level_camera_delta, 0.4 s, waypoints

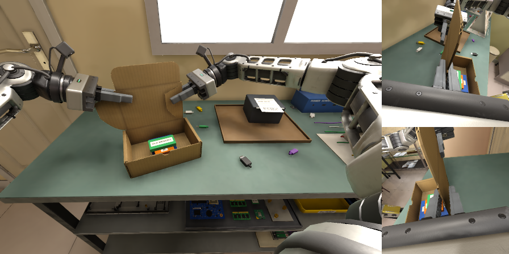R -53 211 419, -88 35 -33, -35 0 94, 16. L -174 187 373, 88 34 34, 36 0 -93, 2. Base. Head -28 38. Camera 1141, 0 61 79, 100 0 0

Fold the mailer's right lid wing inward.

R496500501500500500484 L500501500500500500498 B500500500 E501500
